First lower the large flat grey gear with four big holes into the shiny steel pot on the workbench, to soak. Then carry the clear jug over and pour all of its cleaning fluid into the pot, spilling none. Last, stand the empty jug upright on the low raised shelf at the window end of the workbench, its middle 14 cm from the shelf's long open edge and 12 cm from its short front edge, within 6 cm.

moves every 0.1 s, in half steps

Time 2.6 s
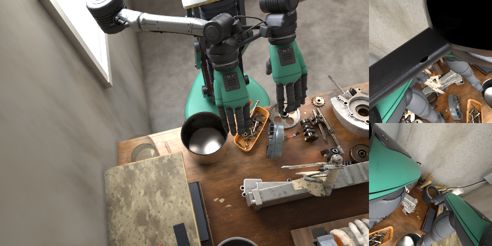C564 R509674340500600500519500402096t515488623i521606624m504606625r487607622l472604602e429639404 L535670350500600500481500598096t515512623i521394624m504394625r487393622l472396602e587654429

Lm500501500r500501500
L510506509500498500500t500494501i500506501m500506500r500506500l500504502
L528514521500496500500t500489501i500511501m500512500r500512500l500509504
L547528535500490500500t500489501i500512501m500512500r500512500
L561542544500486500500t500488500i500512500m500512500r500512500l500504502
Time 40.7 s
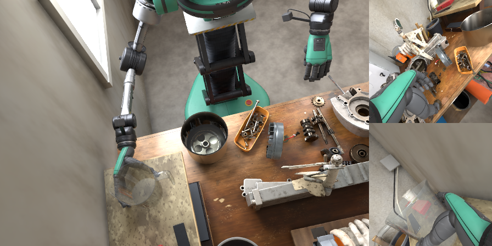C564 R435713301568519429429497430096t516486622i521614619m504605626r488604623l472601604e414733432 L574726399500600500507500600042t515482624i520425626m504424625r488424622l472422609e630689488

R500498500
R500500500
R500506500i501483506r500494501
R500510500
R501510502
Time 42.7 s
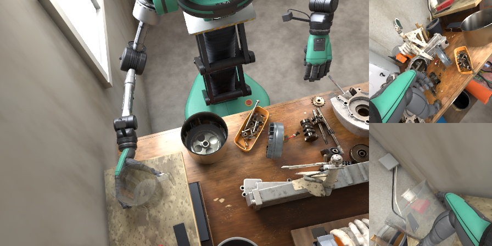C564 R435715301568519430429497430096t516481620i521617617m504607625r488606622l472601604e414733432 L574726399500600500507500600042t515482624i520425626m504424625r488424622l472422609e630689488

Rt500501500i500502498m500502498r500503498
Rt500497498i500507494m500508495r500507496l500508495
Rt500489493i500513489m500512492r500509494l500514489
Rt501485490m500516489r500516489l498517486
Rt499486488i500506495m500513490r500516488l497515485
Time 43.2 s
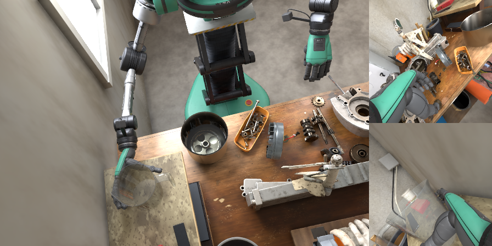C564 R435715301568519430429497430096t517469613i521629607m504622615r488621613l471617592e414733432 L574726399500600500507500600042t515482624i520425626m504424625r488424622l472422609e630689488

Rt498492491m500511491r500510492
Ri500500501m500506495r500507494
hold
hold
R497498508
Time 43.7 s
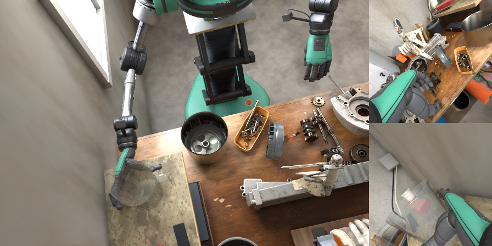C564 R435715301568519430429497430096t515464606i521630607m504630608r488631605l470623586e414733432 L574726399500600500507500600042t515482624i520425626m504424625r488424622l472422609e630689488

R490494528500502500500
R482490546500504500500
R477486557500506500500
R477484561500506500500
R480482568500506500500
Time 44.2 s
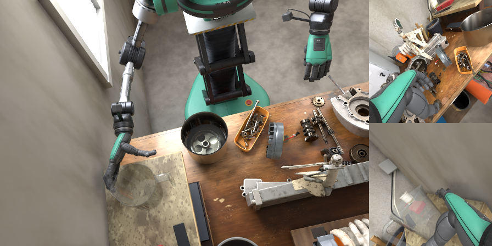C564 R430712314565520426425497433096t515464606i521630607m504630608r488631604l470623586e411737442 L574726399500600500508500600042t515482624i520425626m504424625r488424622l472422609e630689488

R485480575500506500500
R488478582499506498500e498522565
R489478580e501518562
R492480566500504500500e499512552
R495484547e497506536
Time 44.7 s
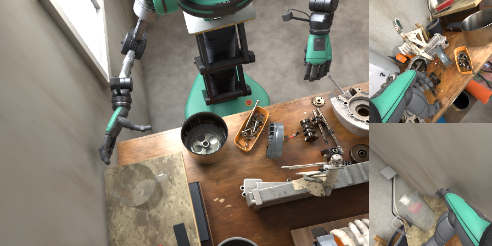C564 R427707333561520423422497437096t515464606i521630607m504630608r488631604l470623586e410742458 L574726399500600500507500600042t515482624i520425626m504424625r488424622l472422609e630689488

R498492522
R500498504
hold
hold
hold
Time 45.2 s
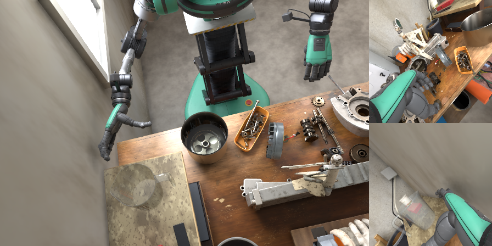C564 R427707335561520423422497437096t515464606i521630607m504630608r488631604l470623586e410742460 L574726399500600500508500600042t515482624i520425626m504424625r488424622l472422609e630689488

hold
hold
hold
hold
hold
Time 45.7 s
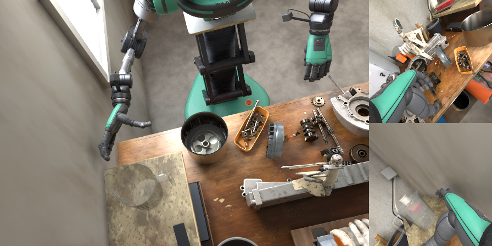C564 R427707335561520423422497437096t515464606i521630607m504630608r488631604l470623586e410742460 L574726399500600500508500600042t515482624i520425626m504424625r488424622l472422609e630689488

hold
hold
hold
hold
hold
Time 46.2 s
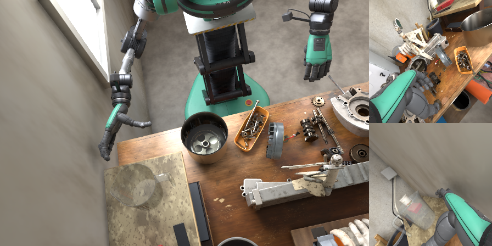C564 R427707335561520423422497437096t515464606i521630607m504630608r488631604l470623586e410742460 L574726399500600500508500600042t515482624i520425626m504424625r488424622l472422609e630689488

done
